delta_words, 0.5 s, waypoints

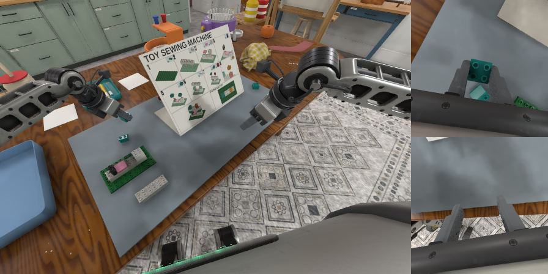R 136 331 323, -32 90 28, 66 0 75, 54. L -308 402 417, 20 91 36, 87 0 -49, 31. Base. Head -14 52. Camera 483, 0 79 61, 100 0 0

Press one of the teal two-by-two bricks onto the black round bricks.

R right 0 L right 6 up 27 near 179 cw 15 close 31 B500500500
